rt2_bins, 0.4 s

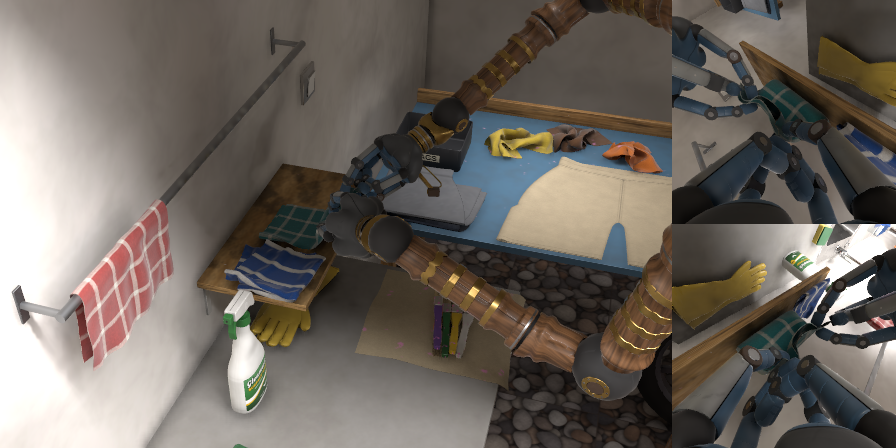R 738 -223 1189, 60 67 -43, 39 23 89, 0, tips 0 -2 173, -26 0 110, 0 16 180, 17 0 141. L 740 -122 1196, 60 -68 -43, -39 22 -90, 0, tips 0 10 178, -27 0 110, 1 -9 177, 14 0 140. Base. Camera 279 1205 2206, 26 -76 -59, -95 -32 -1

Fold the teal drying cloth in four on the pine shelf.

0 142 128 133 126 153 116 255 128 128 128 128 128 128 128 128 128 128 128 128 143 127 132 130 153 140 255 128 128 128 128 128 128 128 128 128 128 128 128 128 128 128
